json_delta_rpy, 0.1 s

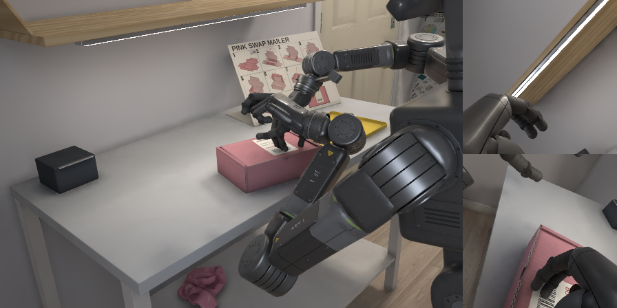R 485 -57 89, -15 7 -99, 37 93 1, 34, tips 15 22 124, 24 72 125, 6 71 125, -10 40 66, -21 39 60. L 468 103 199, 83 23 -51, -50 -7 -86, 50, tips 15 -14 124, 24 -80 125, 6 -79 125, -10 -40 66, -21 -39 60. Base. Camera -207 835 549, 66 -64 -39, -71 -70 -5

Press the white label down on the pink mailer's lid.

{"right": {"position": {"x": -0.7, "y": -3.3, "z": 9.6}, "rotation": {"roll": 0.0, "pitch": 0.0, "yaw": -0.5}, "grip": 0.43, "thumb": {"thumb_x": -0.5, "thumb_y": -4.7, "thumb_z": -0.3}, "index": {"index_x": 0.0, "index_y": 4.0, "index_z": 0.0}, "middle": {"middle_x": -0.1, "middle_y": 4.2, "middle_z": -0.1}}, "left": {"position": {"x": 0.4, "y": -0.4, "z": -0.1}}}
